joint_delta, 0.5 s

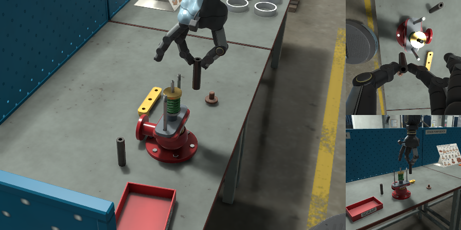R joints -33 41 -18 114 27 26 -8, 644 195 268, 6 1 -100, 100 7 6, 15, tips 0 -21 176, 30 96 176, 0 18 178, -30 107 171. Torso joints 754. Camera 277 1169 881, 32 -72 -61, -91 -42 1

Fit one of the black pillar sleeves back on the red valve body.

R404503467418468584610485t500508496i500498501m500486494r500501499
